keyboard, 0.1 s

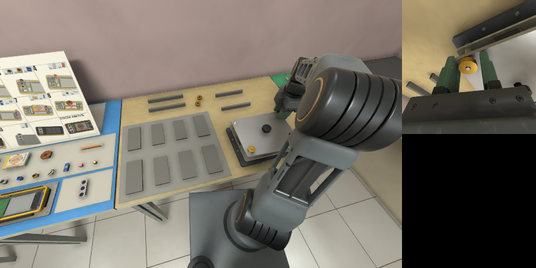R 328 467 443, 0 100 0, -1 0 -100, 34. Base. Head -4 54. Camera 548, 0 81 58, 100 0 0

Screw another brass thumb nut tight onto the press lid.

> q12
